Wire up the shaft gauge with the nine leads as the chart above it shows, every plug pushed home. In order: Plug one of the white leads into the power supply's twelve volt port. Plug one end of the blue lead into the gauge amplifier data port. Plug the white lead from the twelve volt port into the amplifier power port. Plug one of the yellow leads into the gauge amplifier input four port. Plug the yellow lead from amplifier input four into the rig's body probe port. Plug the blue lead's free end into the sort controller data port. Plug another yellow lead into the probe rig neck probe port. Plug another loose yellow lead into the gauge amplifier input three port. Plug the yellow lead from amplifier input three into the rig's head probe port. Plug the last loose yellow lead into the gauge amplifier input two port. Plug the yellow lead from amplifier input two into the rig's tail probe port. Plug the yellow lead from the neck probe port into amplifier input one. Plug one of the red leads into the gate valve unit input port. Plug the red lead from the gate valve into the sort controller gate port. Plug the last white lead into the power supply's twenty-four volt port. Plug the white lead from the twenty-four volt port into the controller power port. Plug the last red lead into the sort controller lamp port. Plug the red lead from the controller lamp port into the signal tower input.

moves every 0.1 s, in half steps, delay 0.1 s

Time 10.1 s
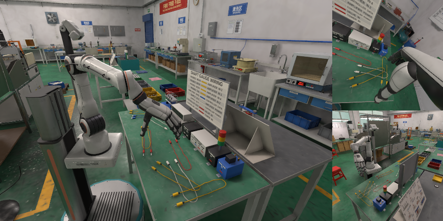C525 R493611416500600500600500505136t521485675i530648677m506649678r482650673l460647646e381539475

hold
Ri499500500m500498500
Ri497500500m500473498r500485502l500497502
Ri494500500m501437479r501441491l502469509
Ri493500499m502422446r502416458l509424494
Rm503443439r503428424l511413455
Rm502476455r501466433l506444432
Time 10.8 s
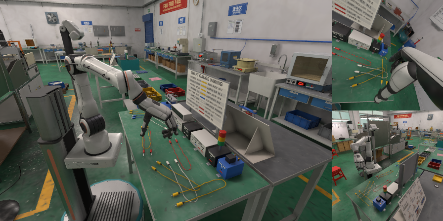C525 R493611416500600500600500505100t521484675i523644678m507567629r484563632l468571640e381539475

Rm501495482r501493464l502483451
R500500500m500498491r501500491l501500480
Rm500500494r501500497l501502495
R500502500m500500495l501502495
R500512500l500501496e500512500
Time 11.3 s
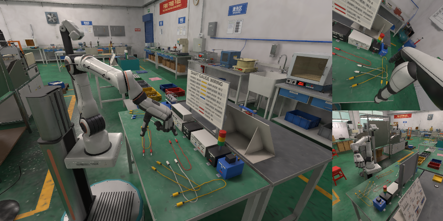C525 R493611416500600500600500505097t521484675i522643678m508562606r486557594l470555587e381539475

R498524501e500526500
R498536501e500538500
R500544500e500542500
R500552500e500542500
R500548500e500542500
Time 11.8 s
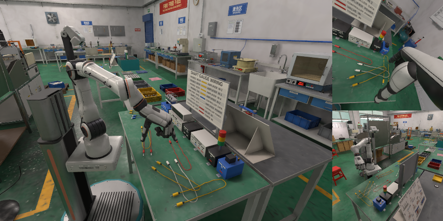C525 R493622416499600500600501505097t521484675i522643678m508562606r486557594l469555585e381549475

R500542500e500542500
R498538501e498542501
R498538501e498540501
R500540500e500540500
R500538500e500540500
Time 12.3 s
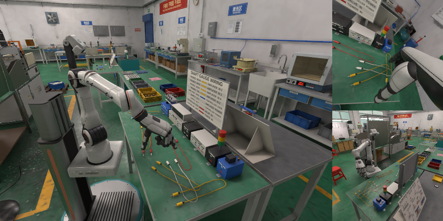C525 R493632416500600500600500505097t521484675i522643678m508562606r486557594l469555585e381558475

R500540500e500542500
R500542500e500542500
R500542500e500542500
R498538501e500540500
R498536501e498540501
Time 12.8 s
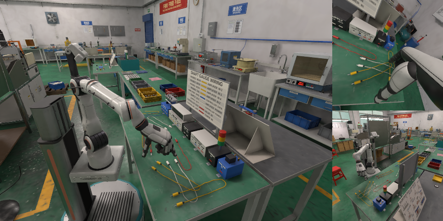C525 R493644416500600500600500505097t521484675i522643678m508562606r486557594l469555585e381571475

R500540500e500542500
R500538500e500542500
R500530500e500540500
R498520501e498532501
hold
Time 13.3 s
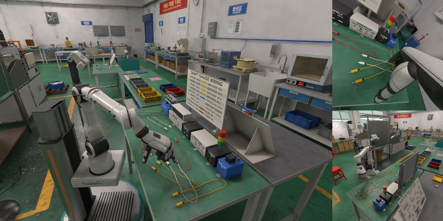C525 R493654416500600500600500505097t521484675i522643678m508562606r486557594l469555585e381582475

R499500498
hold
hold
hold
R507504523506502508500t500502501i499499500
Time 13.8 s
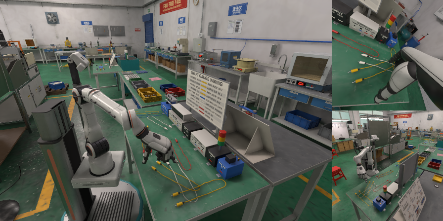C525 R493654416500600500600500505097t521484675i522643678m508562606r486557594l469555585e381582475

R514510551515504517500t500508501i499494500
R522514576520506526500t500511501i500491500
R524516593522510534500t500514501i500493499
R523516603519516542500
R521516604515520544500i500495499
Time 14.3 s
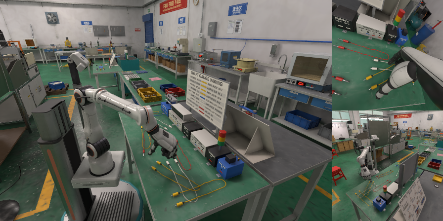C525 R497657438473595518596527498075t522500679i521631679m508562606r486557594l469555585e389581468

R519514600508524543500t500503498i500490499
R518512598501528542500t500508500i500490500
R516508595495530538500t500511500i500489500
R515506593488532535500t500511500i500488494
R515504593482534531500t500510500i500488491
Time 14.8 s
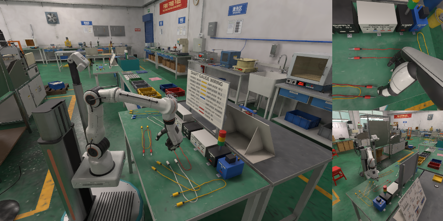C525 R500659462448581527578558476059t522509677i521618678m508562606r486557594l469555585e402582466

R517504592478536527500t500509499i501489483
R516506590474536520500t500509495i502489484
R515510589471536514500t500510488i502490488
R513510588469536509500t501510482i502490495
R512512586467538505500t500506487
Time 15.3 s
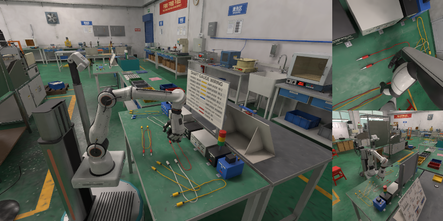C525 R505661490443578527548557433031t522527666i524597657m509562606r486557594l469555585e420587474

R508512583468536498500t501508489i500495500
R507514586468534494500t501511495i500495500
R505512585470534488500t502510496
R503512586470534486500t501507499
R497510584470534481500i500498500
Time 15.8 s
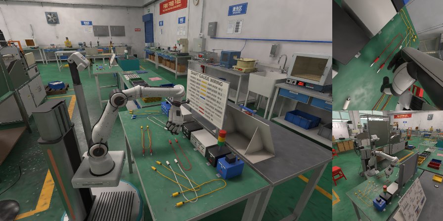C525 R508665513459589517523529407015t524540655i525590657m509562605r486557594l469555585e428593487

R496512585470534477500
R490510583473532473500t500502500
R488508584476530470500t500500499
R483506582479528468500t501502498i501496498m500500499r500501499l501500499
R479508582480528465500t500501500i500499500m500500501r500501500l501500500
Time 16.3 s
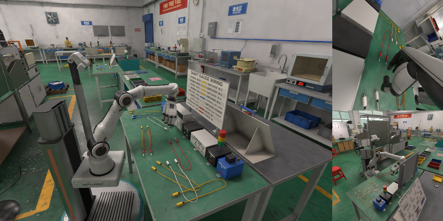C525 R508668535488599500497500400012t524542654i525589657m509562605r486557594l470555585e431600503

R473506581484528463500t500503500i500497499m500500499r500500499l500500499
R472504579486526462500t501507498i501493497m500500496r500501496l500501497
R472502565490522467500t500501500i500499500m500501500r500500501l500501500
R475502553495516473500i500502501m500500502l501500501
R480500537496512479500r500500503
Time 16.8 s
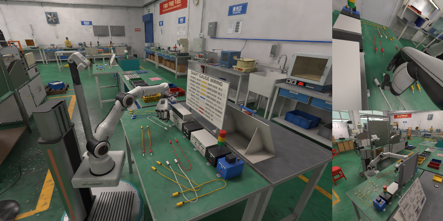C525 R503670555520597486473492404007t525546654i525587656m509562604r486557593l470556584e428606517

R486500525497508486500
R492500511
R496498502502500499500
hold
hold
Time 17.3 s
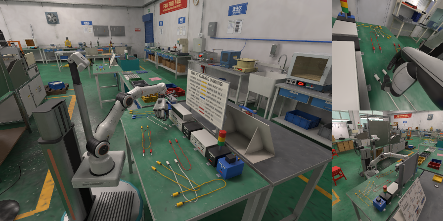C525 R501670558526595484469493405009t524545654i525588657m509561605r486557594l470556585e427608519

hold
hold
R498498496
hold
R498498496
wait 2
R507508496498502501500
R515522495496504502500
R524538495494504501500
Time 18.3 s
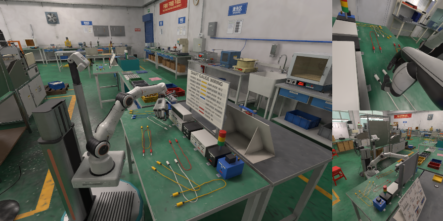C525 R502671558525595483468492406009t524545654i525588657m509561605r486557594l470556585e429610520

R526544494494504501500
R520542495
R512532496498500501500
R504522498500500500500
R499518498
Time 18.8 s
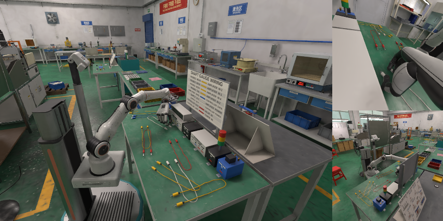C525 R508682556523595478466487407009t524545654i525588657m509561605r486557594l470556585e434616523

R497510499
R497506499
hold
hold
hold
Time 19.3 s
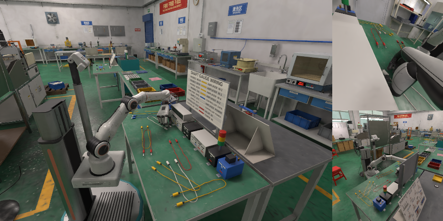C525 R508685557523595479466487407009t524545654i525588657m509561605r486557594l470556585e434616523

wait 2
R499500498
hold
R499502498
R498502496
R498502496
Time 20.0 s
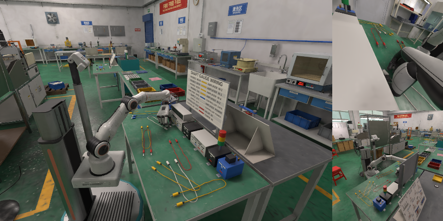C525 R508685557523595479466488407009t524545654i525588657m509561605r486557594l470556585e434616523

R497500499
R497502499
hold
R499502498
R499502498
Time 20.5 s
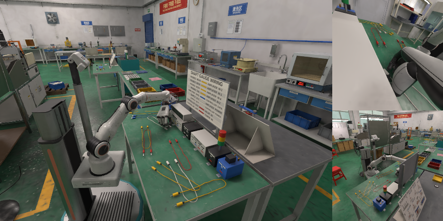C525 R508686557523595479466488407009t524545654i525588657m509561605r486557594l470556585e434616523

Rt500500501
R498502496t500504501i500497500
Rt500506501i500495500
Rt499504501i500495500
Rt499502501i500495500
Rt499497500i500499499
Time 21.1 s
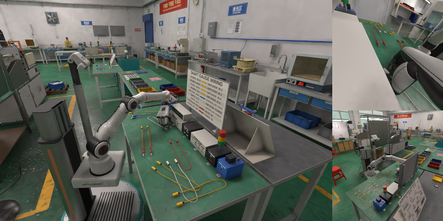C525 R508687557523595479466488407002t525550654i525585657m509561605r486557594l470556585e434616523

Rt500501499i501497498m500501498r500500498l500500498
Rm500501497r500500496l500500497
Rt500503500i501496499m500500496
Rt500502500m500500497r500501497l500501497
Rr500501498
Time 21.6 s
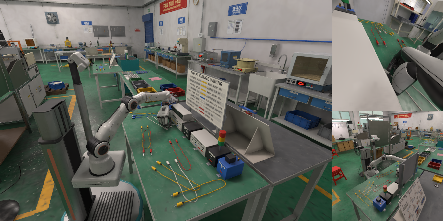C525 R508687556523595479466488407000t525551653i526582656m509562602r486557590l470556582e434616523

Rt500502499m500500498
R499500498
hold
R499498498t500503500i500497499r500500499
hold
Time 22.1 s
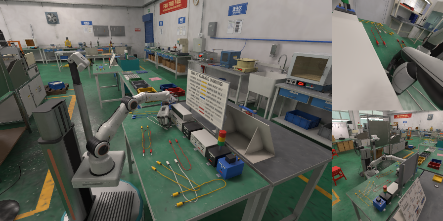C525 R508687556523595479466488407000t525551653i526582656m509562599r486558589l469557580e434616523

Rm500500499r500500498l501500499
Rt501504499i501496499m500500498l501500498
Ri501495498m500501497r499501497l501501497
Rt501505498m500500496r499501496l500501497
Rt501506498i501494498m500500496r500501496l500501497
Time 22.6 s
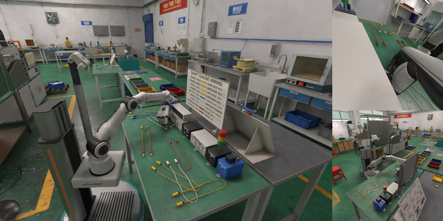C525 R508687557523595479466488407000t525552654i526581656m509562597r486558586l470557578e434616524

Rt501505498i500495498m500500496r500501496l500501497
Rm500500496r500501497l500501497
R497496499t501507497i501493497m500501497r500501497l500501497
R498474496t501508497m500501497r499502498
R496448493500494500500
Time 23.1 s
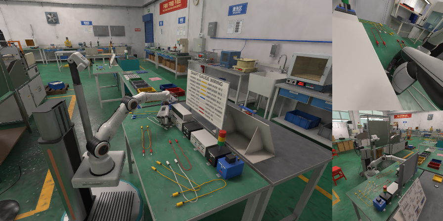C525 R508687557523595479466488407000t525552654i526580656m509562591r486559581l469559574e434616524

R496430479502478499500t502506498i501495498m500501499
R495426467504462498500t502507497i501494497r500501499
R494424456505454497500t502508496i501493496
R493428450505454497500t502510496i501491496
R493438441504454498500t502511495i501490495
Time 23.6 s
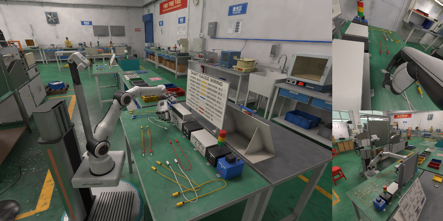C525 R507670551528595488490490401000t525552654i526580656m509564589r486561580l469559572e423600512

R493452432504454498500t503512494i502489494
R494466425504456500500t503513494
R493478419504456500500t503514493i502488494
R495490413503454501500
R495500409503452501500
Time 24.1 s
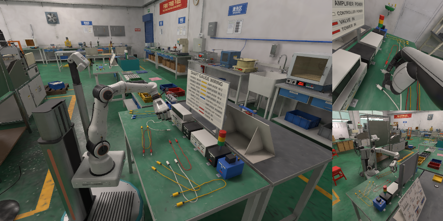C525 R506659532529595507537496407000t524553654i526580656m509564589r486561579l469559572e398582478

R495510411503452501500
R495522428503458501500
R498530447503466501500
R498528465502476499500
R498522479502486499500
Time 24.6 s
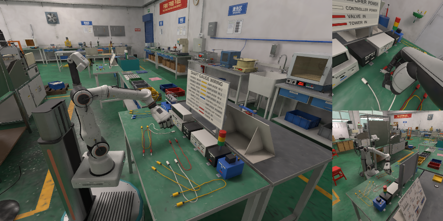C525 R505664514522595521570500429000t524553654i526580656m509564589r486561579l469559572e380582462

R499512489500494500500
hold
Rt503512494i502490495m500500499
Rt503508497i501494498
Rt503506497i501495498
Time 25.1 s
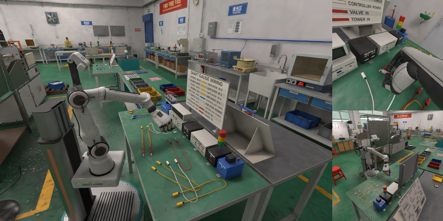C525 R504666512521595522574500432000t525553654i526580656m509564589r486561579l469559572e379582462

R502500499500502500500
R513508504500510500500t502507497
R527516509500520500500
R539524516499532503500i501494497
R547526519499538503500t501509496i501493497
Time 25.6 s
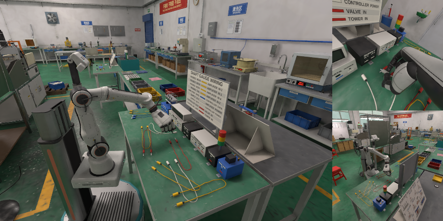C525 R508668513523595521568500427000t526552655i526580657m509564588r486561579l469559572e384582465

R551528521501540502500t501510495i501491496
R548528521501540502500t502512494i502490495
R543526519500534500500t502513494i502489495
R537522515500524500500t503514493i502488494
R528516511500512500500
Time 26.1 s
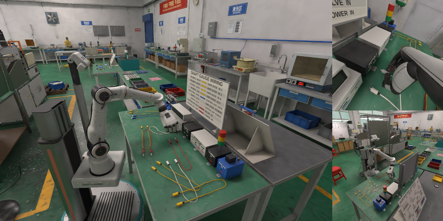C525 R522676519527596511535501407000t525553655i526580657m509564588r486561579l469559572e410585484

R519512506
R510506502
Rt503512494i502490495
Rt502508496i501494497
R499498498502500499500t502507497i501495498
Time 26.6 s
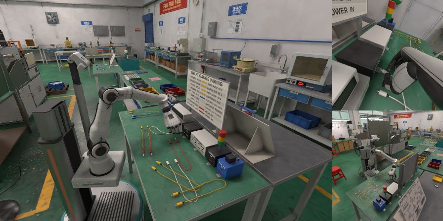C525 R525679520527596510533501405000t525553655i526580657m509564588r486561579l469559572e413586486

R499498498
R499496498500498500500
R505492502496490502500t502507496
R511490504495484503500
R512494505
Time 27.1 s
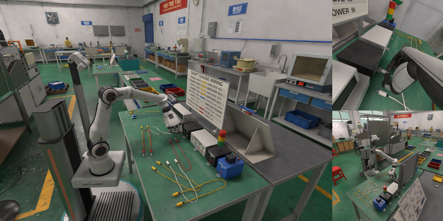C525 R526678521525596510537500407000t525552655i526580657m509564588r486561579l469559572e413586486

R511496504498496501500
R508498503
R507498501
R507498501
R504498500
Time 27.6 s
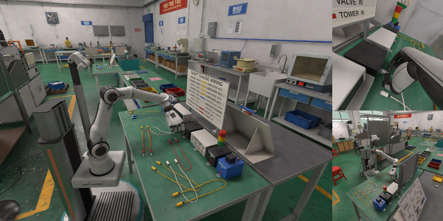C525 R529678522524597509540499409000t526552655i526580657m509564588r486561579l469559572e415587487

R502498499
Rt502509496i501494497
Rt502510495i501493496
Rt502511494i501491496
Rt503513493i502490495
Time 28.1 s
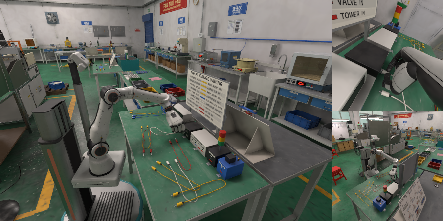C525 R530678522524597509540499408000t525553655i526580657m509564588r486561579l469559572e415587487

R503498501t503515492i502488494
R505498502
hold
R503498501
R504498503
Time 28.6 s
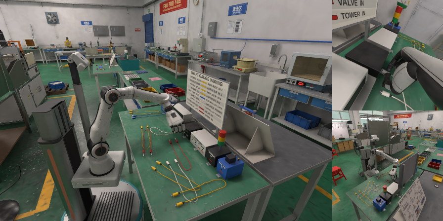C525 R530678522524597509540499408000t525553654i526580657m509564588r486561579l469559572e415587487

hold
R506498504
R509498504
R509498504
R510498506502500499500
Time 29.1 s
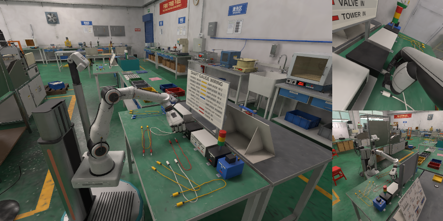C525 R531678523524597509540499408000t524553654i526580657m509564588r486561579l469559572e416588488

R513498507
R514498506
R514498506
R513498507
hold
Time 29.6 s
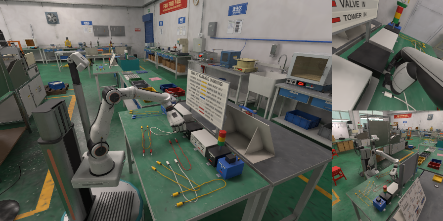C525 R533678524524596510539499408000t524553654i526580657m509564588r486561579l469559572e418589489

hold
R501498502
R496498497500500500500t504510495i501491496
Rt501504499i500497499
Rt499500500i500501500
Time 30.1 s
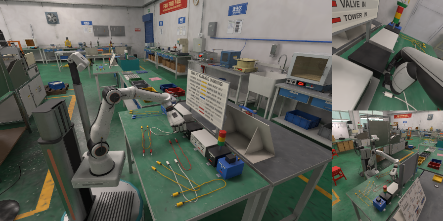C525 R532678523525596510539499408000t525553654i526580657m509564588r486561579l469559572e417588489

Rt499499500i500502500
Rt500498500i500502500
Rt500497500i500502500
Rt500493500i499506500m500499503r500499502l500499502
Ri499508499m500499508r500500505
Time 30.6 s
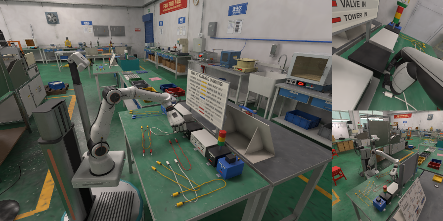C525 R532678524524596510539499408002t524550655i526583657m509564588r486561579l469559572e417588489

Ri499505499m500500510r500499506l501497507
Rm500500509r500495506l501499504
R496494497i500499500m500500508r500497507l502497505
R486476494500496500500t501500500m500500503r500500505l502498504
R476456492500490500500m500500503r500501505l501498504
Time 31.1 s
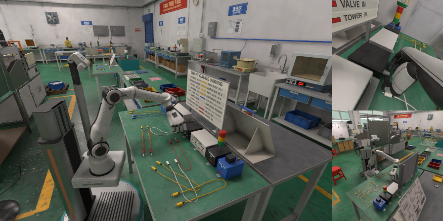C525 R531676523524596510540499409010t524545655i525589656m509563602r486557590l470555580e416588488

R465448502499474498500m500500502r500500503
R459456516499458498500l500500502
R453472526499452498500m499500502r500499502l500501502
R449486532499450498500m499499502
R446494536500450500500r500500501
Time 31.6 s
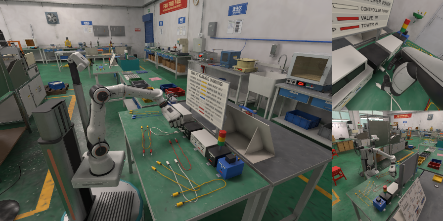C525 R520667529521596517571497429010t525545655i525589656m509562605r486557594l470555584e400582477

R449496537500452500500m500500501
R449498537502450499500
R449498537502450499500
R449496537501450497500
R451498536502450499500
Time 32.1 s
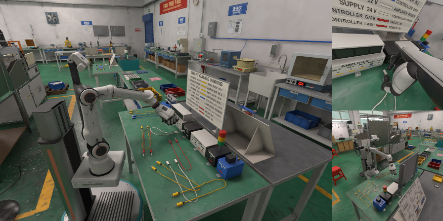C525 R506666540512596524595496469009t525545655i525589656m509562605r486557594l469555584e387581467

R449500537502450499500
R449498537502450499500
R450498539503450501500
R452498538503450501500
R452498538504450500500
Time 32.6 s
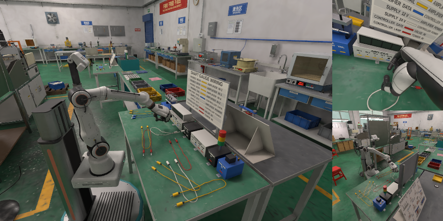C525 R492666551501596526599495516009t525545655i525589656m509562605r486557594l469555584e380582462

R455498536504454500500
R457498535503454501500
R457498535503456501500
R454498539505454502500
R453498539505452502500
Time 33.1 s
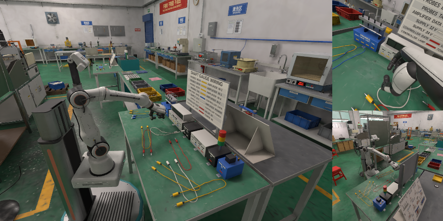C525 R480667560492596525585494552009t525545655i525589656m509562605r486557594l469555584e380582461

R451498540505450502500
R449498541504450503500
R450498543504450503500
R452498542504450503500
R449498541504448503500
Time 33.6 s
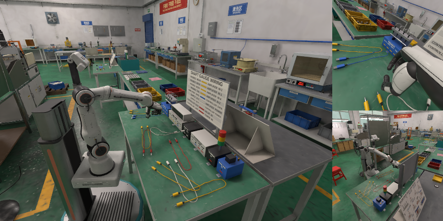C525 R467666571482596520553492585009t525545655i525589656m509562605r486557594l469555584e385582466

R449498541504448504500
R449500541504450504500
R450500543504450503500
R450498543502450504500
R447498542503450505500
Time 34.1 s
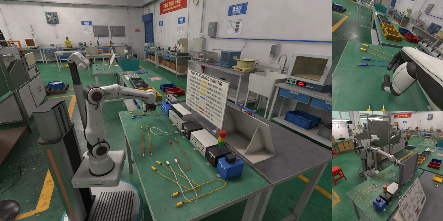C525 R451666584473596509502491600009t525545655i525589656m509562605r486557594l469555584e398582477

R449500541503452505500
R447500542502450504500
R447500542502450504500
R446502543503450505500
R453504539502454504500
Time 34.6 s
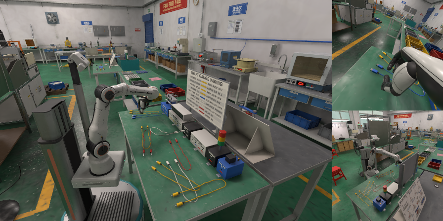C525 R437667595470596497457489590009t525545655i525589656m509562605r486557594l469555584e409587492

R461506533500462504500
R469510522500472504500
R479516515500480504500
R488512508501488502500
R496506502501496502500
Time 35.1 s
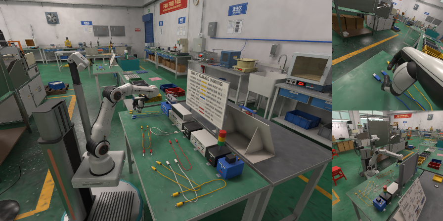C525 R430670601471595490436489576009t525545655i525589656m509562605r486557594l469555584e414592503

hold
hold
R499500498
R493512495500496500500
R487524491500490500500
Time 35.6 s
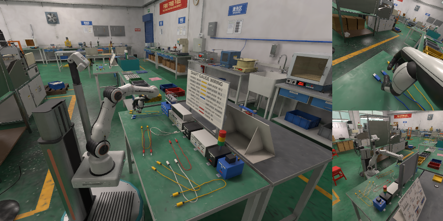C525 R430670600470595490436488576009t525545655i525589656m509562605r486557594l469555584e414592503

R480540488500486500500
R479548486500484500500
R485546487500488500500
R492538493
R496528496
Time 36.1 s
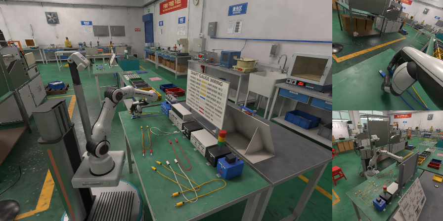C525 R425683598472595487428488568009t525545655i525589656m509562605r486557594l469555584e415594506

R498520496
R499516498
R497516499t499498503
R497514499t498497504
Rt498496505
